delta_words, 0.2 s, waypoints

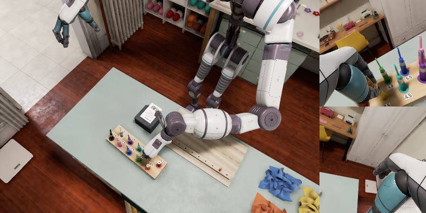R -311 656 691, 1 100 0, -83 1 -56, 119, tips 21 -13 152, 30 130 154, 6 130 155. L -38 1121 349, -14 99 2, 61 7 79, 0, tips 22 -46 153, 25 -73 155, 9 -56 79. Base. Camera 1242, 1 87 49, 100 -1 0

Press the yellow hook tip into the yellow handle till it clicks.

R left 1 near 1t500500500m500500500 L down 8 tipaway 0t504480493i502521492m500501500 B500500500
